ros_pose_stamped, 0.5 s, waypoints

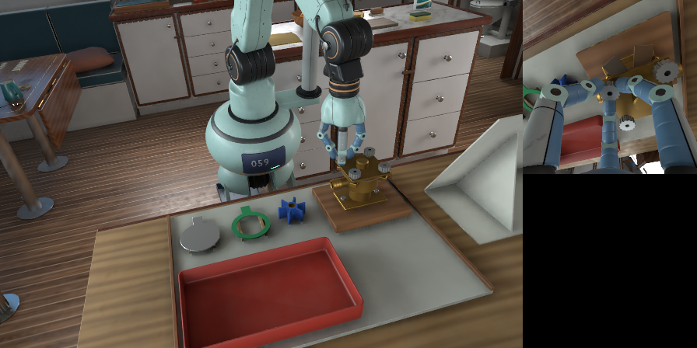R 409 102 134, 0 1 -100, 80 60 0, 18, tips 0 -17 146, 15 8 146, -15 8 145. Base. Camera 1074 -208 593, -81 15 -56, 24 97 -8
pose: {position: {x: 0.4085, y: 0.1021, z: 0.1344}, orientation: {x: -0.449, y: -0.894, z: -0.002, w: 0.002}}
gripper: {position: 0.0177}
thumb: {thumb_x: 0.0000, thumb_y: -0.0172, thumb_z: 0.1457}
index: {index_x: 0.0149, index_y: 0.0078, index_z: 0.1458}
middle: {middle_x: -0.0146, middle_y: 0.0077, middle_z: 0.1453}
base: {forward: 0.0000, left: 0.0000, turn_left: 0.000}

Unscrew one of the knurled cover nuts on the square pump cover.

pose: {position: {x: 0.4087, y: 0.1022, z: 0.1364}, orientation: {x: 0.116, y: -0.993, z: -0.005, w: 0.000}}
gripper: {position: 0.0033}
thumb: {thumb_x: 0.0000, thumb_y: -0.0051, thumb_z: 0.1400}
index: {index_x: 0.0008, index_y: -0.0023, index_z: 0.1366}
middle: {middle_x: 0.0006, middle_y: 0.0019, middle_z: 0.1373}
base: {forward: 0.0003, left: 0.0000, turn_left: 0.000}
